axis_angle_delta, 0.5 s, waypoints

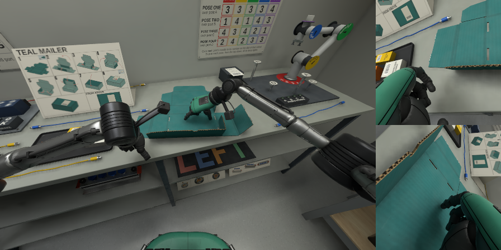R 600 -46 13, 30 1 -95, -1 100 1, 73, tips 15 -13 122, 16 105 123, 6 43 74, -10 40 65, -21 39 59. L 400 154 47, -6 -14 -99, -77 -62 14, 31, tips 16 -15 108, 16 -79 108, 6 -44 74, -10 -40 66, -22 -39 60. Base. Head 0 36. Camera 162 0 414, 70 0 -71, 0 -100 0

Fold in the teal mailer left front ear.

right position: 0.0 -0.1 -2.0; rotation: -0.93 0.22 -0.30 0.1; gripper: 7.0; thumb: 0.2 0.3 0.1; index: 0.0 0.0 0.0; middle: 0.0 0.0 0.0; ring: 0.0 0.0 0.0; little: 0.0 0.0 0.0
left position: 5.9 -3.4 -4.6; rotation: -0.08 -0.96 -0.26 13.0; gripper: 3.1; thumb: 0.0 0.0 0.0; index: 0.0 0.0 0.0; middle: 0.0 0.0 0.0; ring: 0.0 0.0 0.0; little: 0.0 0.0 0.0
base: 0.0 0.0 0.0
